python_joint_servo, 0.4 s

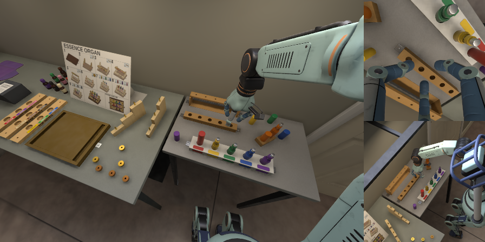R joints -9 9 103 -2 58 -83, 427 71 134, -1 0 -100, -6 100 0, 41, tips 0 -28 146, 24 14 147, -25 14 147. Torso joints 205. Base. Camera 48 222 594, 58 10 -81, 16 -99 0
arm.servo_j([-0.163, 0.162, 1.798, -0.028, 1.017, -1.451])
arm.gripper.move(0.041)
arm.move_thumb(0.000, -0.028, 0.146)
arm.move_index(0.024, 0.014, 0.147)
arm.move_middle(-0.025, 0.014, 0.147)
torso.move(0.205)
base.move(0.000, 0.000, 0.000)

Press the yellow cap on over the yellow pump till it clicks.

arm.servo_j([0.027, 0.313, 1.636, 0.002, 1.019, -1.653])
arm.move_middle(-0.025, 0.015, 0.147)
